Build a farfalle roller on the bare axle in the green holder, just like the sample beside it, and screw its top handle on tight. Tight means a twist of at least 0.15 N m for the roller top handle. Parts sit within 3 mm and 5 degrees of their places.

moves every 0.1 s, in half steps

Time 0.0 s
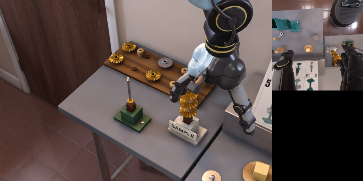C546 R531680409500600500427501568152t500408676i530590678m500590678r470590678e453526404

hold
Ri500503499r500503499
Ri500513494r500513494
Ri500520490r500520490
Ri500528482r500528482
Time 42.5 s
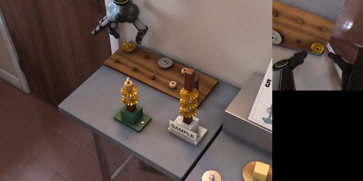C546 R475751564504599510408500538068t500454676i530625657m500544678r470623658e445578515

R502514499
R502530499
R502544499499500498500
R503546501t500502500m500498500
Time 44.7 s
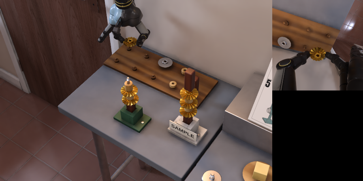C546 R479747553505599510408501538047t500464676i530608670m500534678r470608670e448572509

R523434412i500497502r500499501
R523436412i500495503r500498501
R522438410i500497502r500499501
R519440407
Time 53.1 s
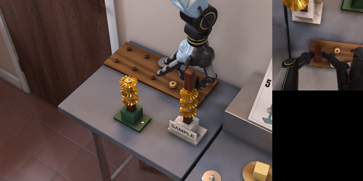C546 R533750498501600499416501554022t500477676i530621661m500522678r470624657e474586464

R500486500t500507497i500496503m500485494r500493506
R498468501t500508497i500493506r500492506
R485442494500498500500t500509497i500493505r500492506
R466428486501494502500i500495504m500487496r500492506
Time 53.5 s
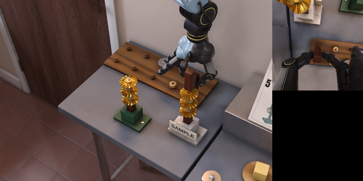C546 R532744497501600499416501554019t500477675i530613667m500520677r470616664e474580464

R449420479501492502500i500496503r500492505
R438418474501490502500i500494504r500492505
R433418472498490501500i500497502r500492505
R431420471499488503500r500492505
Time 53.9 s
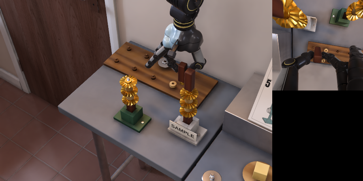C546 R520728493501600500412501548019t500478675i530607671m500520677r470606670e469559461

R427424472499488503500i500499500r500492505
R426428468499488503500r500492504
R421432468499488503500i500498501
R419436466501488502500i500495503
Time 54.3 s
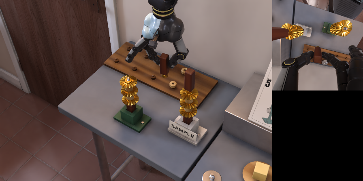C546 R505713487501600500409501540019t500478675i530606671m500520677r470597675e462541457

R414444466501486502500i500494503r500497501
R412450465499484503500
R412458465499486503500e457438498
R417462467499486503500i500497501e460444499
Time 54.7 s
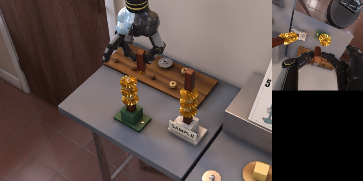C546 R487703480501600500405501531019t500478675i530599674m500520677r470594676e454526455

R439482476e477468500
R465504484499494503500i500496502
R487516494
hold
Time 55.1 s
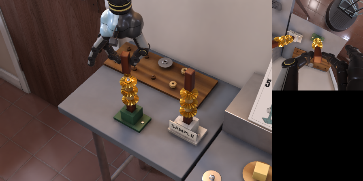C546 R479702477500600500403500526019t500478675i530596676m500520677r470594676e451522456

hold
hold
hold
R502502499
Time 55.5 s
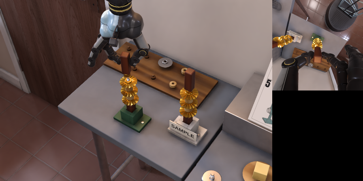C546 R478702477500600499403500526019t500478675i530595676m500520677r470594676e451523456

R501506497
R501508497
R501510497
R502510499
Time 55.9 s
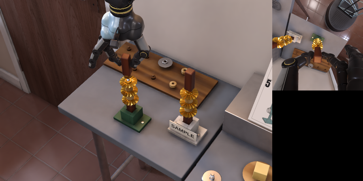C546 R479704477499600499404500526019t500478675i530595677m500520677r470594676e452524456

R500510500
R498510501
R498510501
R500510500
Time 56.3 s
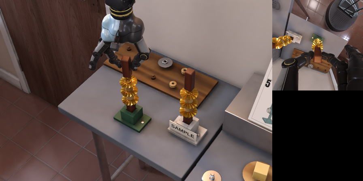C546 R479706477500600499404500526019t500478675i530595677m500520677r470594676e453526457

R500496500
hold
hold
hold
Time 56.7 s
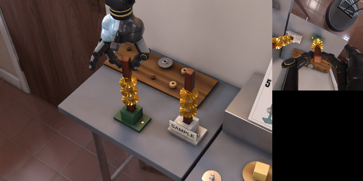C546 R479706477499600499404500526019t500478675i530595677m500520678r470594676e453526457

hold
hold
hold
R500500500500538500500
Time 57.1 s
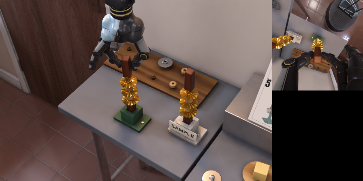C546 R479705477500600499404500526019t500478675i530595677m500520678r470594676e453525457

R500500500500576500500m500485494
R500500500499596498500
R498500501500596500500
R498500501498594501500
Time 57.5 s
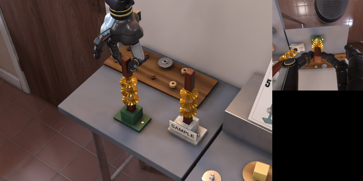C546 R479705477500600500434500575019t500478675i530595677m500520677r470594676e451525462

R499500498498594501500
R500500500498594501500
R500500500500596500500
R501500502500594500500
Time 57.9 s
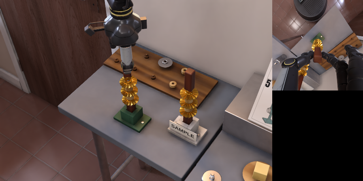C546 R479705477500600500496500600019t500478675i530595677m500520677r470594676e449525467

R500500500500594500500
R498500501498594501500e486502534
R498500501498596501500
R501500502500594500500e485504537
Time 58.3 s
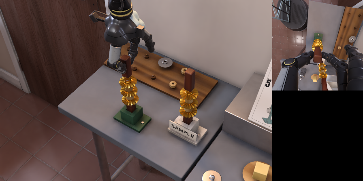C546 R479705477499600500559501581019t500477675i530595677m500520677r470594676e447525473

R500500500500594500500
R499500498500594500500
R500500500500594500500
R502500499500594500500
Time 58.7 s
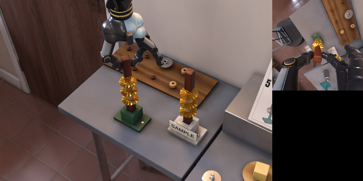C546 R479705477500600501597500526019t500477675i530595677m500520677r470594676e444526480

R500500500498596501500
R500500500498596501500
R501500502500594500500
R500500500500594500500
